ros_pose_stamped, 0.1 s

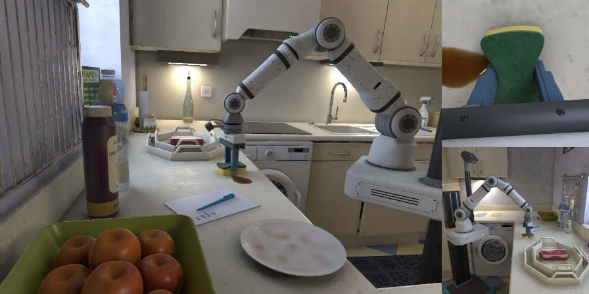R 521 357 28, 0 -1 -100, 87 -50 0, 42. Camera -15 1197 320, 56 -80 -22, -81 -58 4
pose: {position: {x: 0.5212, y: 0.3570, z: 0.0275}, orientation: {x: 0.865, y: 0.502, z: -0.003, w: 0.003}}
gripper: {position: 0.0417}

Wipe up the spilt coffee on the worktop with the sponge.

pose: {position: {x: 0.5202, y: 0.3575, z: 0.0207}, orientation: {x: 0.864, y: 0.503, z: -0.004, w: 0.002}}
gripper: {position: 0.0397}
